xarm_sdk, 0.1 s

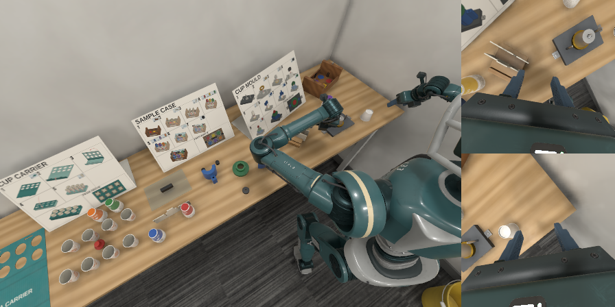R 570 -300 114, 42 -2 -90, -4 -100 1, 63. L 474 119 133, 33 -12 -94, -31 -95 1, 54. Base. Camera -109 512 936, 52 3 -85, -8 -99 -8
right.set_servo_cartesian([570.1, -300.3, 113.8, 179.5, -25.2, -1.9])
right.set_gripper_position(490)
left.set_servo_cartesian([474.1, 119.2, 133.0, 179.1, -20.4, -17.7])
left.set_gripper_position(417)
base.move(0.0, 0.0, 0.0)

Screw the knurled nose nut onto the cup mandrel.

right.set_servo_cartesian([570.0, -300.3, 113.9, 179.4, -25.2, -1.9])
left.set_servo_cartesian([443.9, 169.1, 138.3, 179.4, -17.2, -12.3])
base.move(0.0, 0.1, 0.0)
